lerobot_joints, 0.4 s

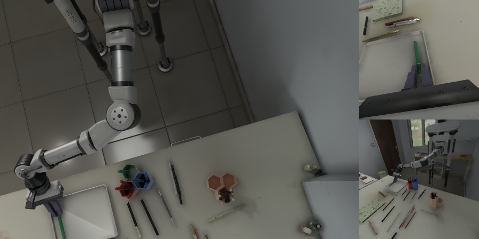R joints 17 77 99 78 148 81 -97, 714 -515 20, 72 -12 -69, -16 -99 0, 11. Torso joints 605. Camera 832 -70 1258, -17 8 -98, 45 89 -1
{"j1.pos": 17.1, "j2.pos": 77.2, "j3.pos": 99.1, "j4.pos": 78.0, "j5.pos": 148.0, "j6.pos": 80.8, "j7.pos": -97.0, "grip.pos": 10, "t1.pos": 604.9}

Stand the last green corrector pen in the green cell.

{"j1.pos": 16.3, "j2.pos": 79.2, "j3.pos": 98.7, "j4.pos": 79.9, "j5.pos": 146.1, "j6.pos": 82.1, "j7.pos": -93.8, "grip.pos": 0, "t1.pos": 604.8}
